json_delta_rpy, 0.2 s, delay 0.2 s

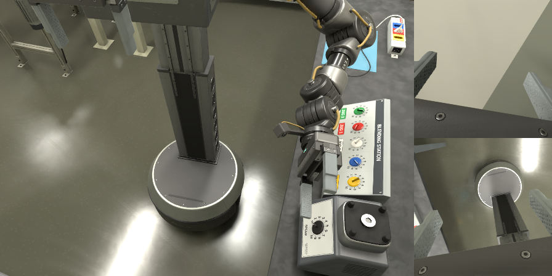R 449 82 1411, 0 0 -100, 0 -100 0, 110. L 518 473 1154, 100 2 0, 0 -14 -99, 110. Camera 791 366 1682, -57 -20 -80, -24 97 -7

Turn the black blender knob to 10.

{"left": {"position": {"x": -11.1, "y": 0.7, "z": -19.9}, "rotation": {"roll": -11.1, "pitch": -1.0, "yaw": 8.4}}}
